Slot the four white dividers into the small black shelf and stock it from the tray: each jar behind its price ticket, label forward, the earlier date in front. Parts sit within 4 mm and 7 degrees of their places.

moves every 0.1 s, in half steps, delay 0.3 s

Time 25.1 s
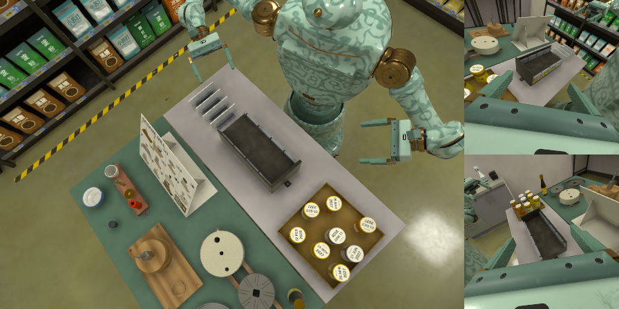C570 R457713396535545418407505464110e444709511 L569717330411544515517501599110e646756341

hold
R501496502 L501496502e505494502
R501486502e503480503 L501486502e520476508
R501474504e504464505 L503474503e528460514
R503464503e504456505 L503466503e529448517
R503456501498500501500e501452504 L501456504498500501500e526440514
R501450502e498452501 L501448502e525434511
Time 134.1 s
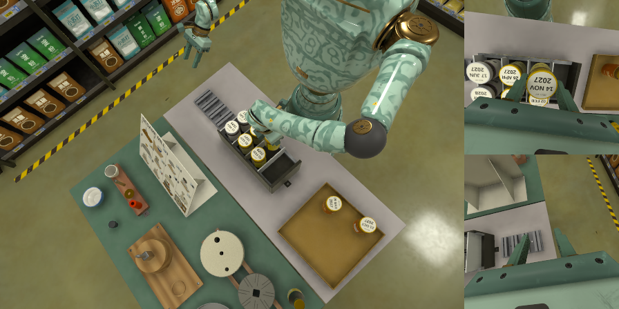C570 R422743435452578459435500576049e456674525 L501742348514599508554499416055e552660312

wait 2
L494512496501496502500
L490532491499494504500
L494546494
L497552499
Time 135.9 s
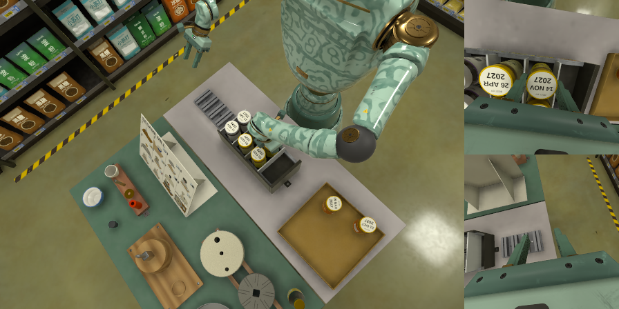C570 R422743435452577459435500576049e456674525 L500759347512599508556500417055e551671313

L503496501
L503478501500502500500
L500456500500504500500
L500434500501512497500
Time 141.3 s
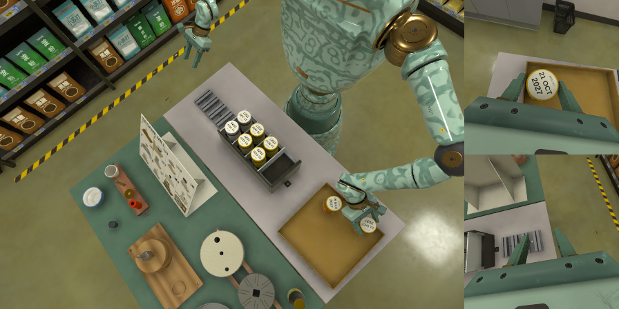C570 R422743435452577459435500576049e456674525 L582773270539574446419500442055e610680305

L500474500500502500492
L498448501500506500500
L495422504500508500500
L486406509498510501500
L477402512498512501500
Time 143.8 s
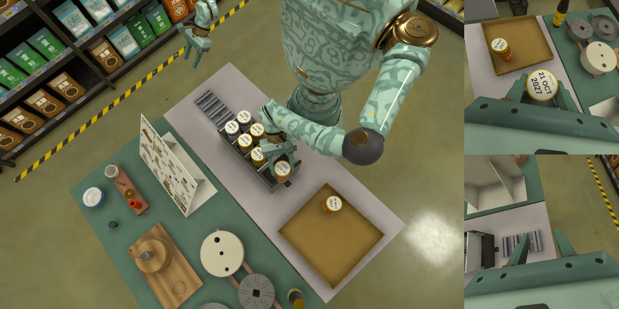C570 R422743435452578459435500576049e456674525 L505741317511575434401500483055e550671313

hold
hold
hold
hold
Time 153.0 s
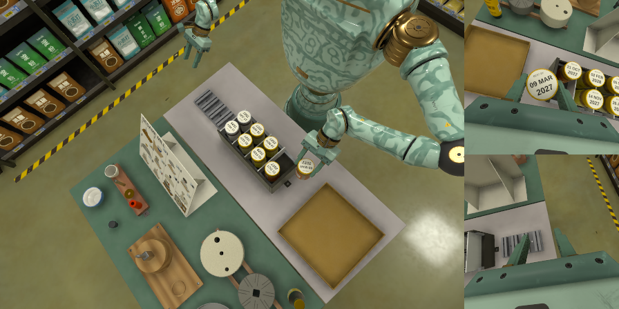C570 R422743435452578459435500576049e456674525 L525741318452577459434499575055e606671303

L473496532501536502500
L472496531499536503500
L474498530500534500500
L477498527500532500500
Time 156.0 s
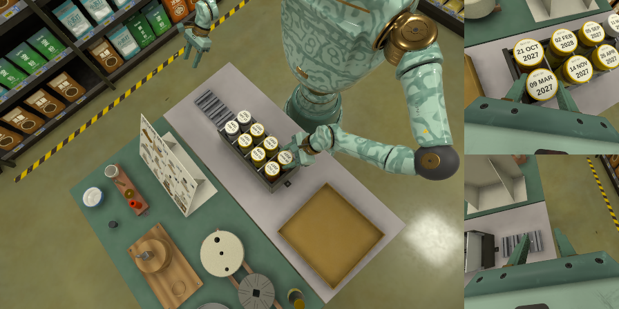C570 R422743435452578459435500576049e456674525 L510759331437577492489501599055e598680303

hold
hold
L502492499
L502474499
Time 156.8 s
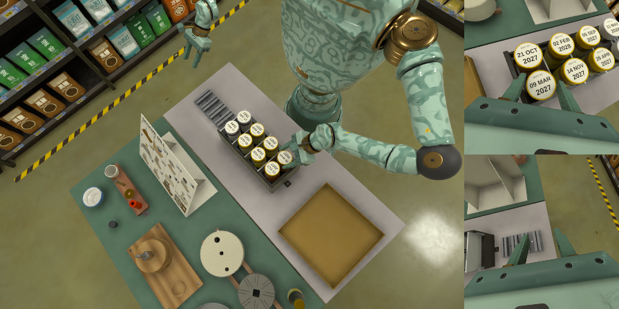C570 R422743435452577459435500576049e456674525 L510754332437577492489500599061e599676302

L506436475
L507456472
L506476475
L504490486
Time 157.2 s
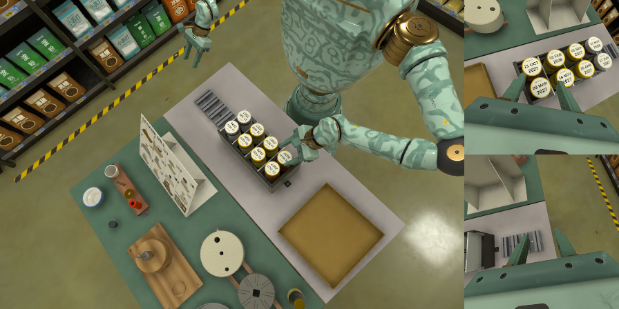C570 R422743435452577459435500576049e456674525 L511737328437577492488500599061e605666302

hold
hold
hold
hold
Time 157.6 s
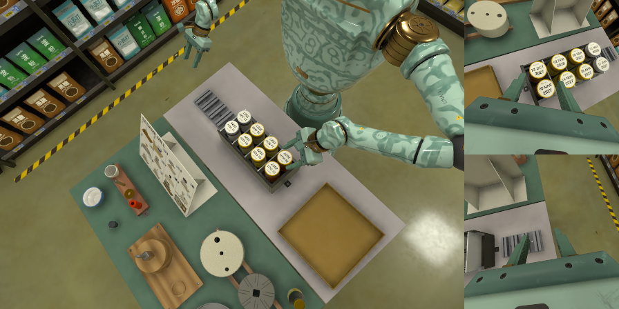C570 R422743435452577459435500576049e456674525 L512734325437577493488500599061e609664303

hold
hold
hold
hold
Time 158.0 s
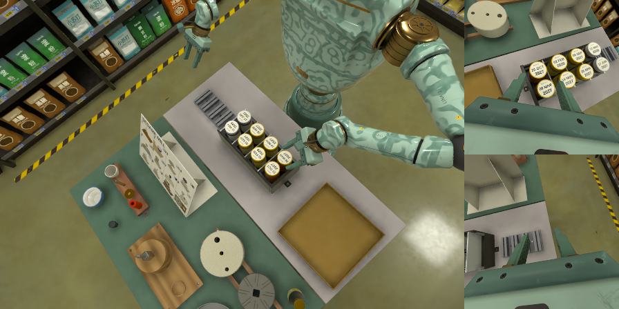C570 R422743435452577459435500576049e456674525 L512734325437577492488500599061e609664303

hold
hold
hold
hold
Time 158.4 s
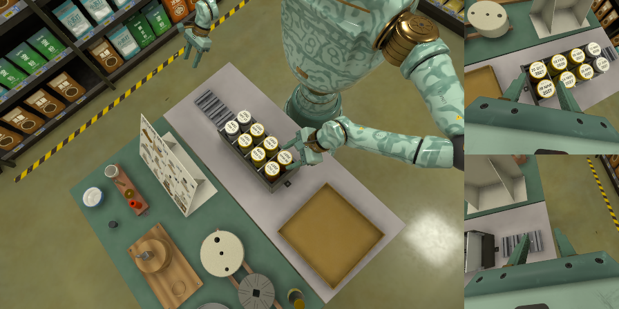C570 R422743435452577459435500576049e456674525 L512734325437577492488500599061e609664303

done
